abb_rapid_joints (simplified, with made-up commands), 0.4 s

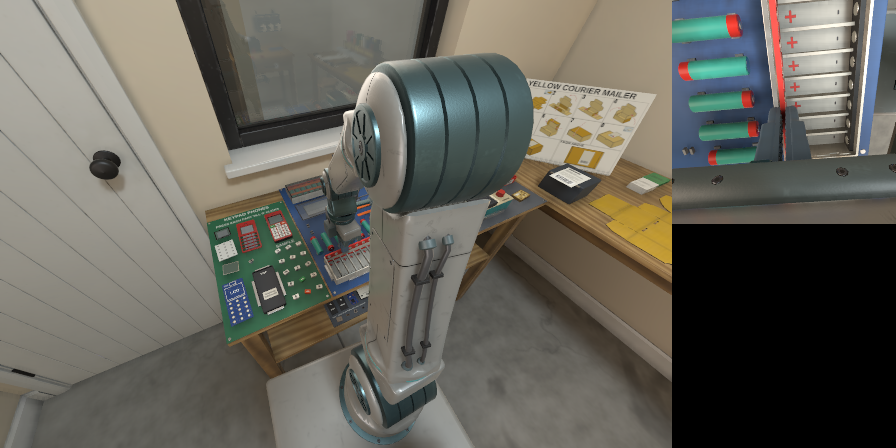R joints -3 5 -11 132 -3 43 80, 390 -57 44, -1 -6 -100, -100 -7 1, 3. Torso joints 357. Base. Camera -2 121 586, 64 -25 -72, -37 -93 0
MoveAbsJ [-3.2,5.1,-11.3,132.5,-3.4,42.7,80.3], v10, fine, tool0;
g_MoveTo 3.2;
Set_torso [356.7];
Set_base [0.0,0.0,0.0];

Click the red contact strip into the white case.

MoveAbsJ [-1.4,5.9,-11.6,132.6,0.8,42.2,75.1], v20, fine, tool0;
g_MoveTo 0.2;
Set_base [-0.2,0.0,0.0];
